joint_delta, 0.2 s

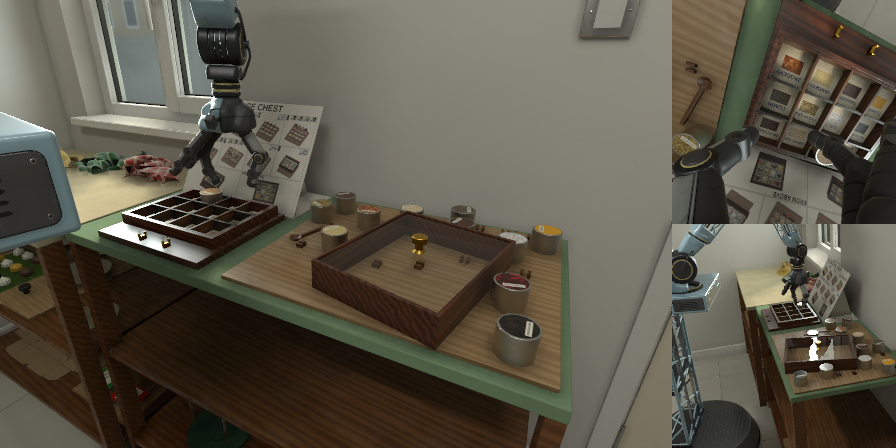R joints -16 40 14 115 -14 27 -81, 582 279 131, -2 3 -100, -51 86 4, 66, tips 0 -46 176, 30 125 157, 0 43 178, -30 125 157. Torso joints 578. Base. Camera 94 -457 381, 69 60 -40, 66 -76 0

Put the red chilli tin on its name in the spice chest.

R531486459528546478549500t500500500i500500500m500500500r500500500
